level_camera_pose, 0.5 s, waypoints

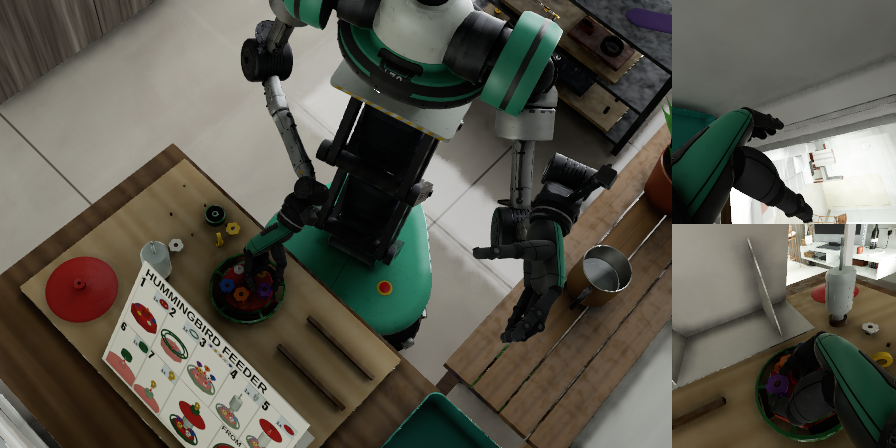R 5 1547 610, 7 67 -74, -99 -1 -11, 14, tips 15 27 124, 16 67 125, 7 45 62, -10 42 56, -22 41 51. L 313 955 378, -87 -10 -48, -43 -31 85, 96, tips 15 12 123, 21 -106 124, 4 -106 125, -13 -107 122, -28 -104 102. Base. Camera 1628, 9 89 44, 100 -10 0
R501887403507567426401499489014t500500500i500500500m500500500r500500500l500500500 L578739345413490452457469585096t500500500i500500500m500500500r500500500l500500500 B500500500

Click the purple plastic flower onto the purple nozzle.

R502889402508567426401499488000t501516495i502485495l501499500
